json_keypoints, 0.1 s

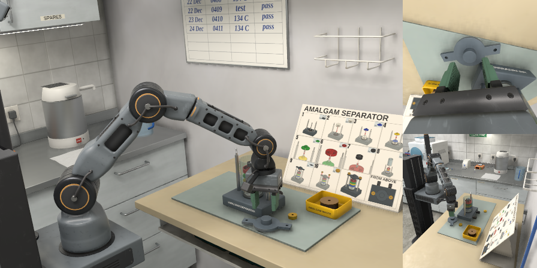R 480 -314 84, 0 0 -100, -39 92 0, 47. Base. Camera -457 -1121 690, 63 72 -29, 73 -68 -9
{"arm": {"points": [479.9, -313.4, 203.6, 493.7, -344.8, 83.7, 467.2, -282.8, 83.4]}, "base": [0.0, 0.0, 0.000]}

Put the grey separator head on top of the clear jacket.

{"arm": {"points": [479.9, -313.4, 193.5, 493.7, -344.8, 73.7, 467.2, -282.8, 73.3]}}
